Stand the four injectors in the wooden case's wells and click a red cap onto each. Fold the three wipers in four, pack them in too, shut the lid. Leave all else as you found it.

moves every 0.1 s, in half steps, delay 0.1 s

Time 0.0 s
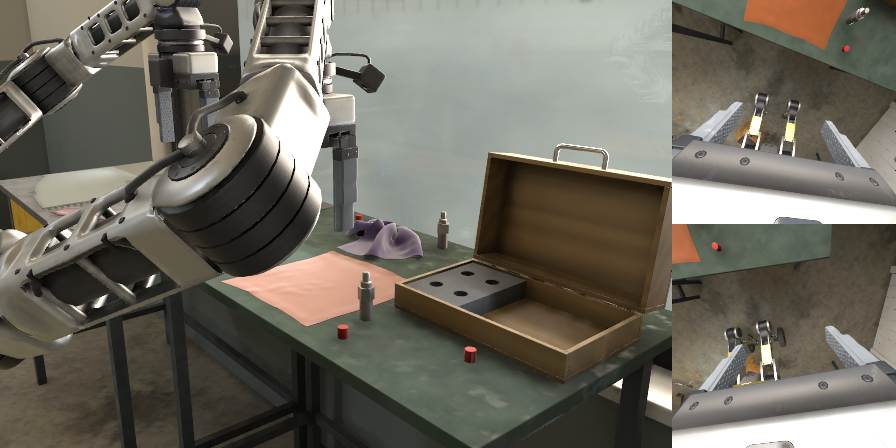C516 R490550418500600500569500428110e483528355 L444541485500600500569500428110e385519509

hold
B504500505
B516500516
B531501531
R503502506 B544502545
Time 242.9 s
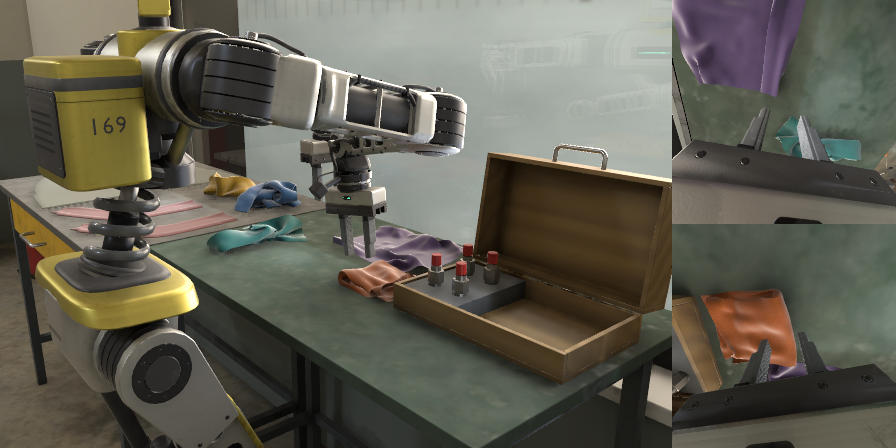C516 R509606544508600494422510561039e534535483 L494589595500600500417500444040e424519604

hold
R500500500
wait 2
R500504500
R500508500
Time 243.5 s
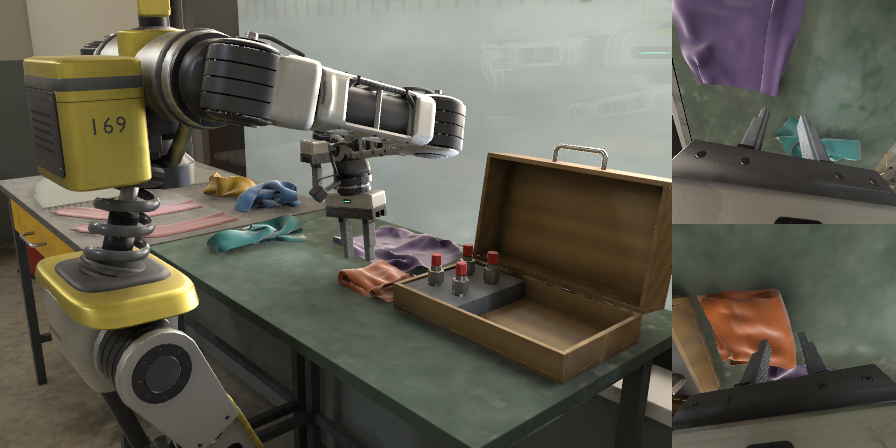C516 R509606544508600494421510561039e533535483 L494589595500600500417500444040e424519604

R500512500
R500514500
R500518500
R500520500
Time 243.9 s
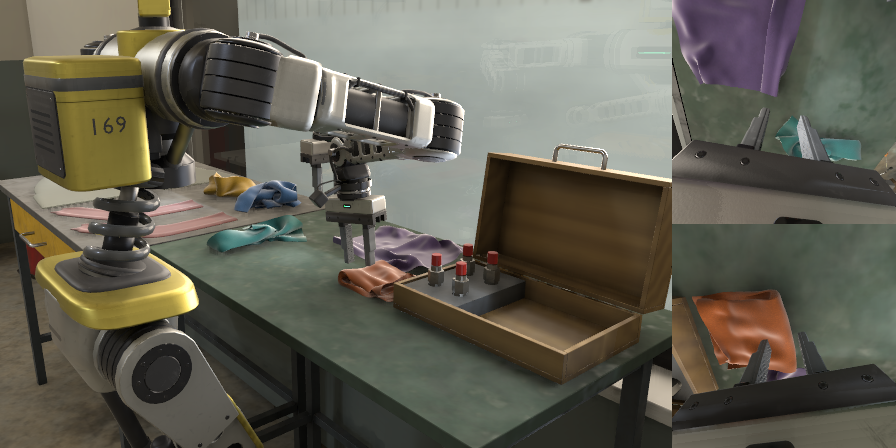C516 R509610544508600494421510561039e533537483 L494589595500600500417500444040e424519604

R500518500
R500514500
R500510500
R500508500
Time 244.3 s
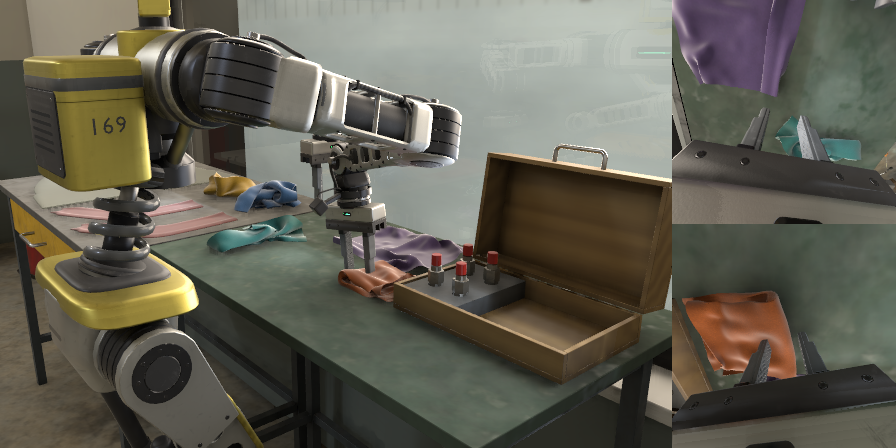C516 R509613544508600494421510561039e532538483 L494589595500600500417500444040e424519604

hold
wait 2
R500502500
R501506499
R501508499
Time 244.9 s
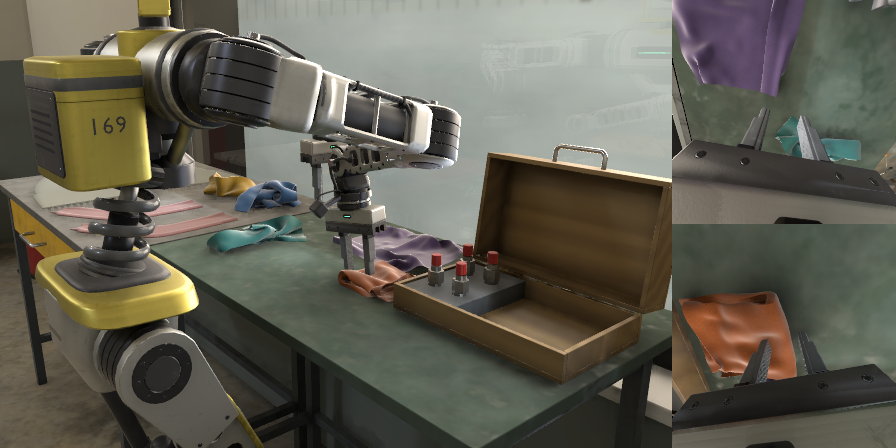C516 R509614544508600494421510561039e532539483 L494589595500600500417500444040e424519604

R501510499
R501508499500500500494
R504506498
R506506497500500500488
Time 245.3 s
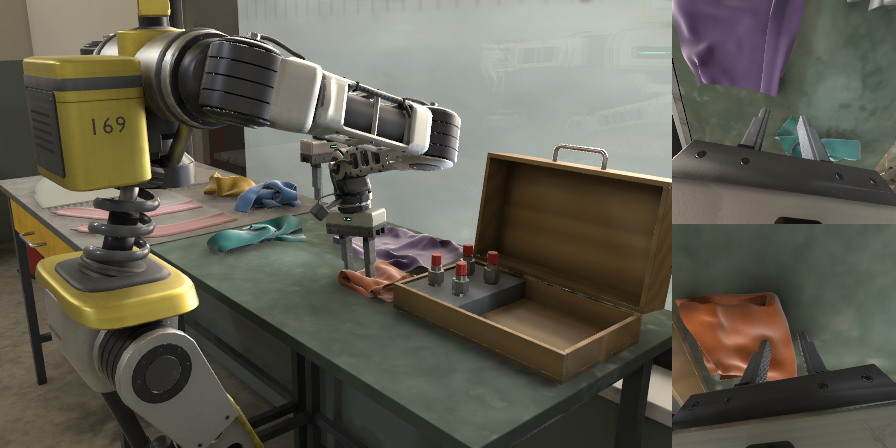C516 R509615543508600495421509561033e532539483 L494589595500600500417500444040e424519604

R508506494
R508506494499500499493
R510508493
R505508494499500499495
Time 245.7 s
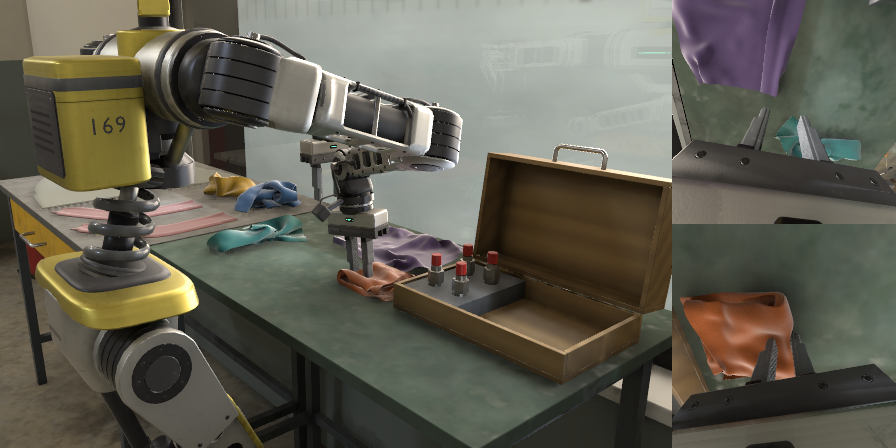C516 R510615543508600495421509561021e532539482 L494589595500600500417500444040e424519604

R507508493
R507508493500500500493
R507508493
R505510494
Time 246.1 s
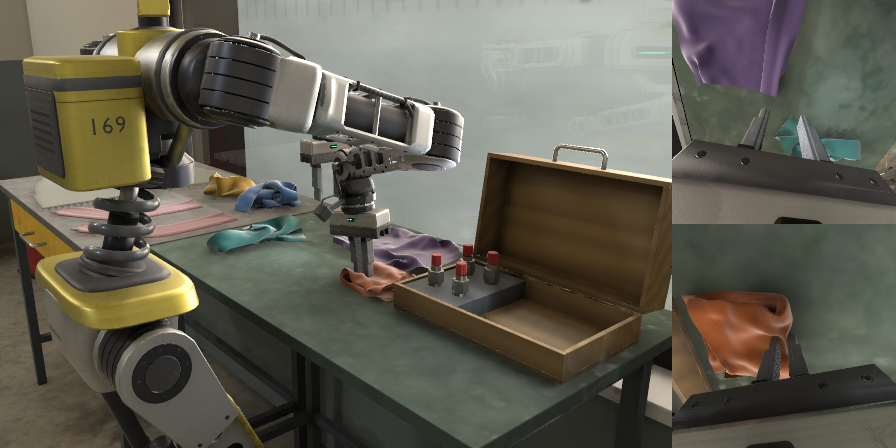C516 R511615542508600495421510561012e533539481 L494589595500600500417500444040e424519604

R504508496
R505508494499502501494
R507510493499502501494
R507512493
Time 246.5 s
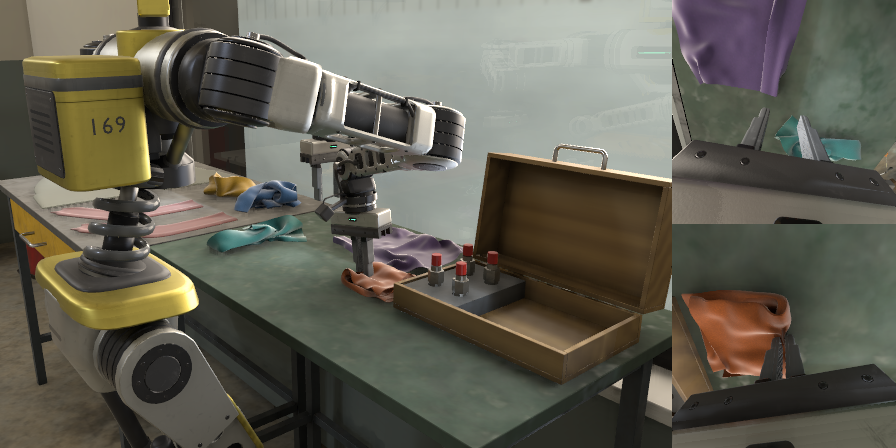C516 R512614542508600495422509561006e533539480 L494589595500600500417500444040e424519604

R505510494499500499500
hold
R501510496500500500490
hold
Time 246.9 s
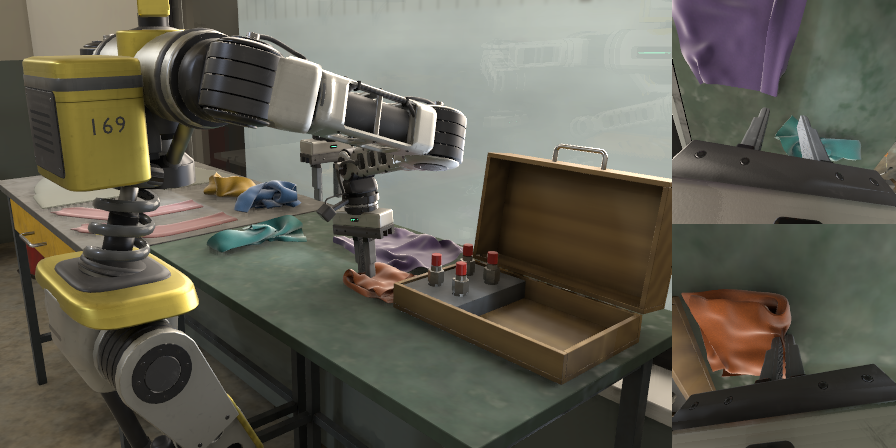C516 R513615541508600494422510561002e534539480 L494589595500600500417500444040e424519604

hold
hold
R501496499
R503488497
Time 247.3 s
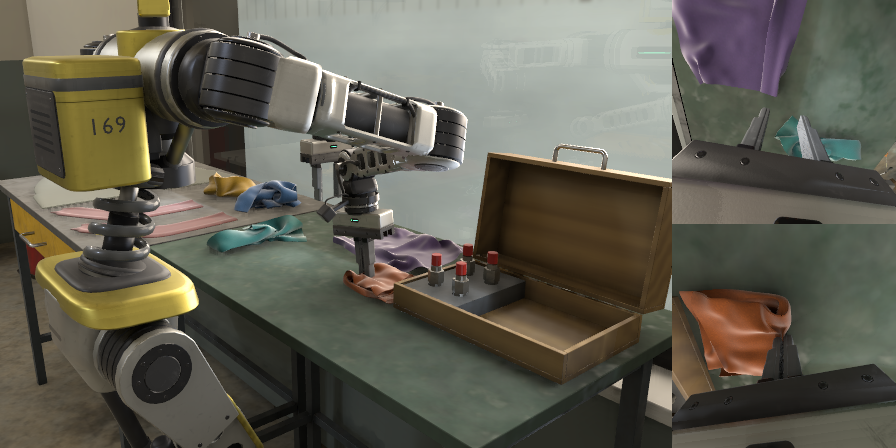C516 R513614541508600494422510561002e534538480 L494589595500600500417500444040e424519604

R504476496
R503462497
R504454496
R505450494
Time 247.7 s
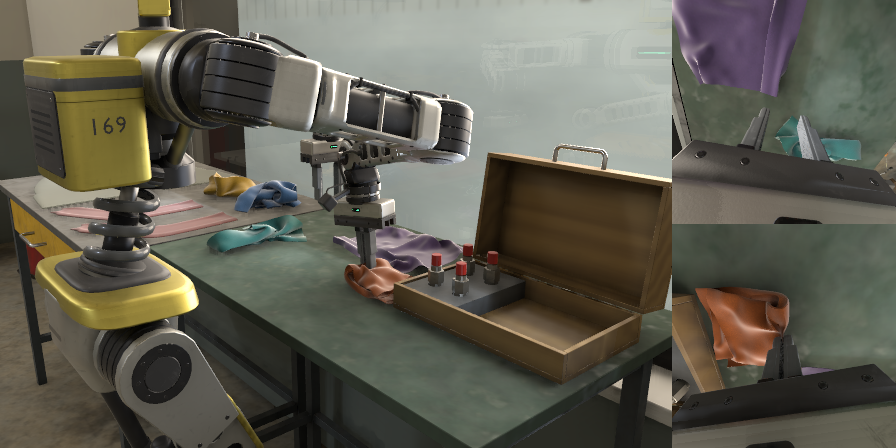C516 R514607540508600495422510561002e536535478 L494589595500600500417500444040e424519604

R505448491500500503500
R508448488502500504500
R508450488503500506500
R509452487503500506500
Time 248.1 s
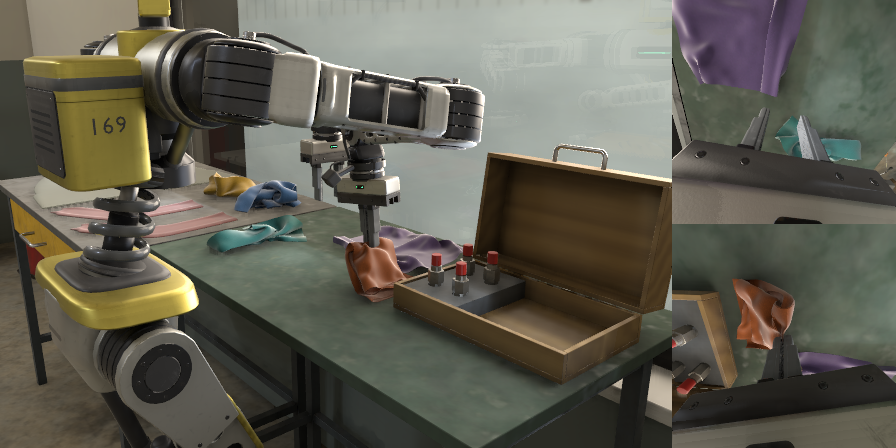C516 R515595538505600496421507562002e539529474 L494589595500600500417500444040e424519604

R508452486505500507500
R508450486505500507500
R508450488503498506500
R508450488502494504500
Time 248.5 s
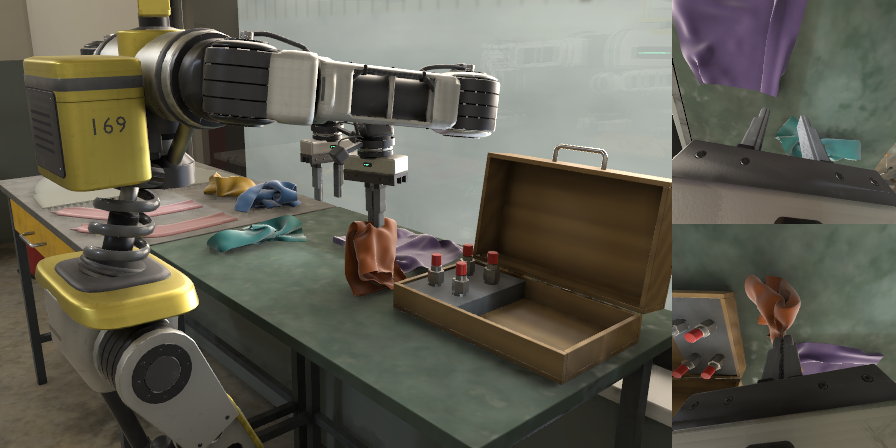C516 R517584535501600500421501561002e542525468 L494589595500600500417500444040e424519604

R507450487500490503500
R507448490499488501500
R505450491500488500500
R505450491500486500500
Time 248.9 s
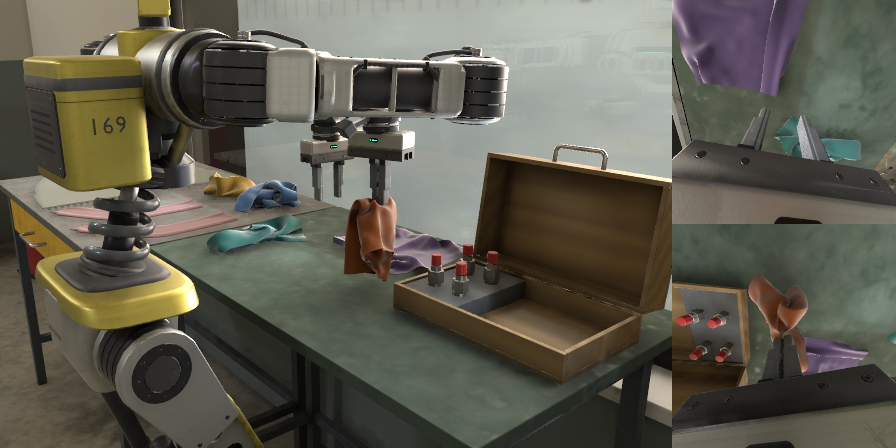C516 R518573533500600500416500554002e543519465 L494589595500600500417500444040e424519604

R505456491500488500500
R504464493500490500500
R503474494
R503480497499496501500
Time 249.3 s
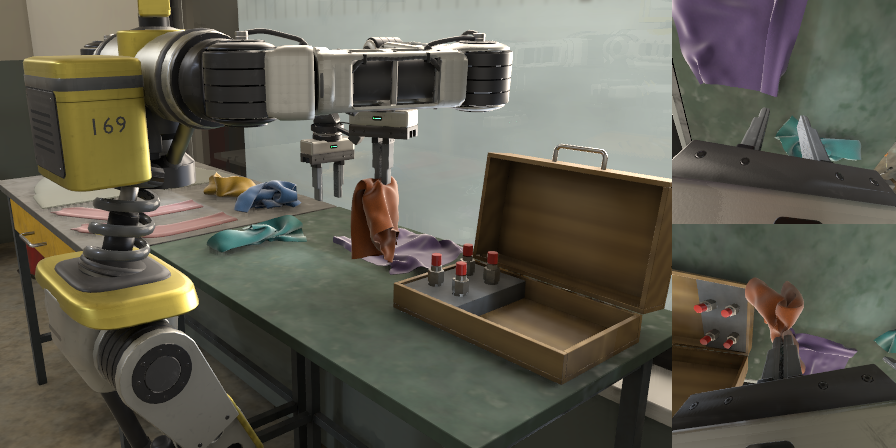C516 R519565531500600500412500548002e544515463 L494589595500600500417500444040e424519604

hold
R500498500500498500500
hold
R500500500
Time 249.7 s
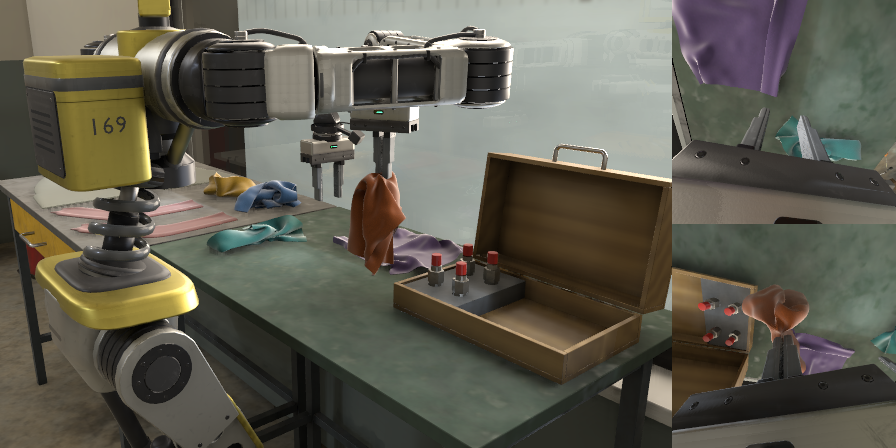C516 R519564531500600500412500547002e544515463 L494589595500600500417500444040e424519604

hold
hold
hold
hold
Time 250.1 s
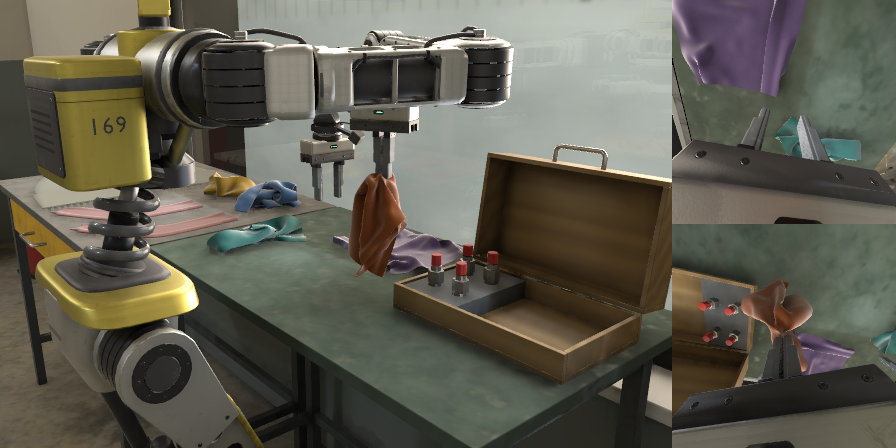C516 R519564531500600500412500547002e544515463 L494589595500600500417500444040e424519604

hold
hold
hold
hold
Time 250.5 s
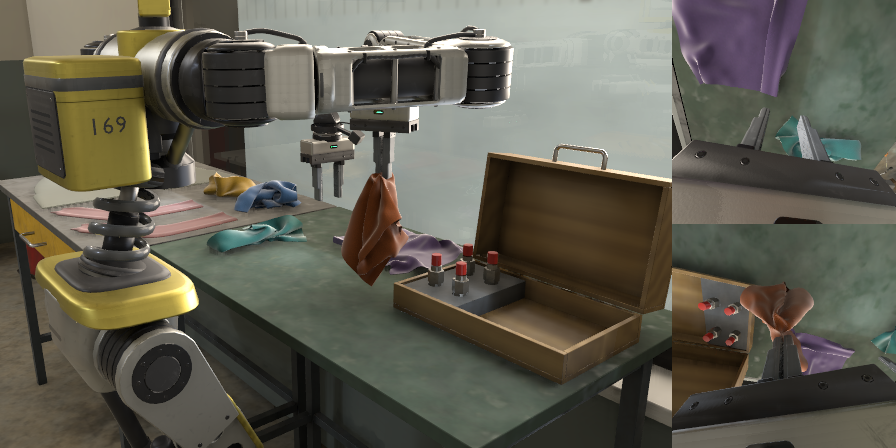C516 R519564531500600500412500547002e544515463 L494589595500600500417500444040e424519604

hold
hold
hold
hold
